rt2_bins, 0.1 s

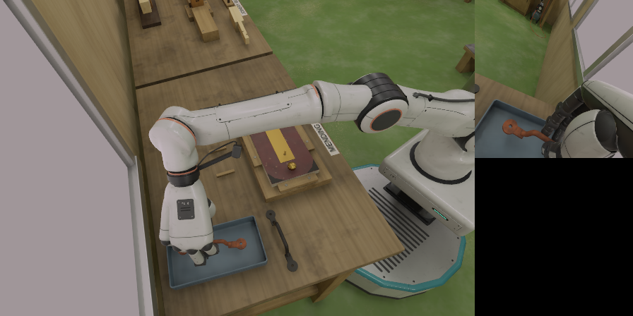R 786 -170 95, -1 -1 -100, 54 84 -1, 4, tips 21 51 177, 34 76 178, 9 77 178, -14 60 80, -31 59 72. Base. Camera 808 81 754, -27 -51 -81, -82 56 -8

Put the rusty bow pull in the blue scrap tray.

0 128 128 120 128 128 128 255 128 128 128 128 128 128 128 128 128 128 128 128 128 128 128 128 128 128
